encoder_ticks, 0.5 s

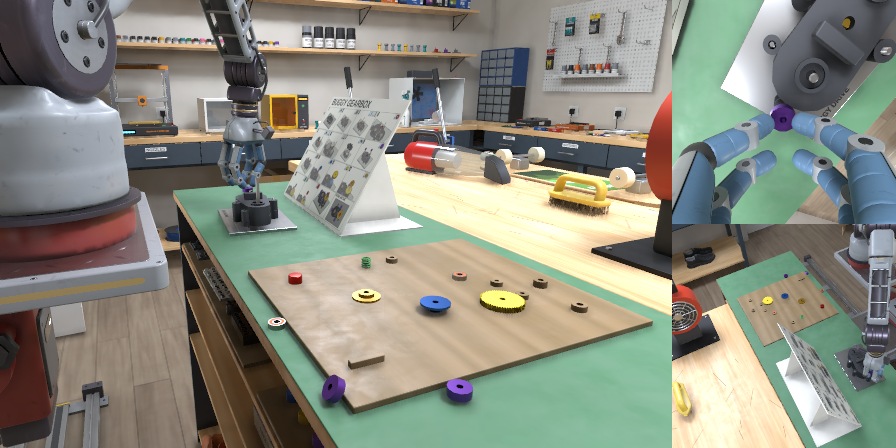R joints -58 52 84 7 44 -158, 549 563 78, -7 6 -100, -86 -50 3, 14, tips 18 -15 146, 18 15 146, -18 15 147, -18 -15 146. Torso joints 520. Base. Camera 288 -566 289, 39 88 -27, 91 -41 0
1393,2639,3002,2133,2546,250,14,18,-15,146,18,15,146,-18,15,147,-18,-15,146,520,0,0,2048

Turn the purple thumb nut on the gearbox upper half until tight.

1395,2637,3013,2125,2514,527,7,18,-9,146,18,14,147,-18,7,147,-18,-9,146,520,0,0,2048
